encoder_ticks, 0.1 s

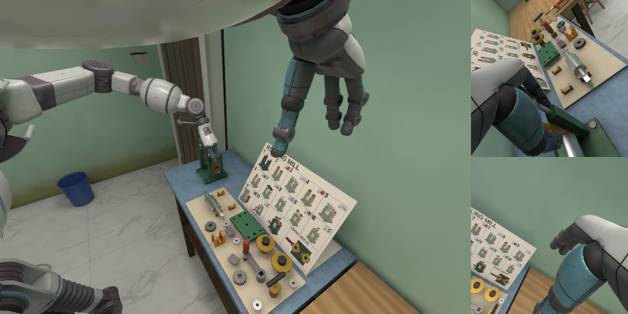R joints 12 120 20 118 -79 59 -140, 580 -381 563, 0 0 -100, 100 0 0, 119, tips 21 -14 152, 30 130 154, 6 130 155. L joints 103 54 -108 93 124 -47 -75, 684 216 140, 12 -3 -99, 6 100 -2, 26, tips 21 -26 153, 22 -90 155, 9 -55 90. Torso joints 532. Camera 311 -566 721, 46 70 -56, 83 -55 -1
2189,3409,2273,3388,1146,2724,455,119,21,-14,152,30,130,154,6,130,155,3224,2662,822,3112,3464,1510,1194,26,21,-26,153,22,-90,155,9,-55,90,532

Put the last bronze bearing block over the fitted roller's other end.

2190,3408,2272,3389,1145,2724,454,119,21,-14,152,30,130,154,6,130,155,3266,2671,819,3131,3470,1487,1219,26,22,-26,153,22,-90,155,9,-55,92,532
